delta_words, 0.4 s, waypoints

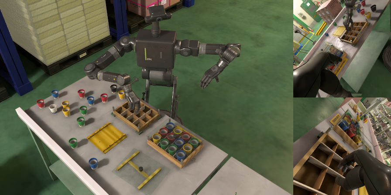R -133 1350 1398, -8 99 -13, 66 -5 -75, 18, tips 15 30 125, 24 64 125, 6 63 126, -10 41 65, -21 40 58. L 359 1148 1414, 0 100 0, 94 0 33, 96, tips 15 12 123, 21 -106 124, 4 -106 125, -13 -107 122, -28 -104 102. Base. Camera 2265, -3 66 75, 100 4 0

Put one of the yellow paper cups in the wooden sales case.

R left 148 up 37 away 8 tipaway 2 cw 18 tipright 2 open 38t500481500i500519500m500519500r500500500l501500501 L left 1 away 1 tipaway 0 B500500500
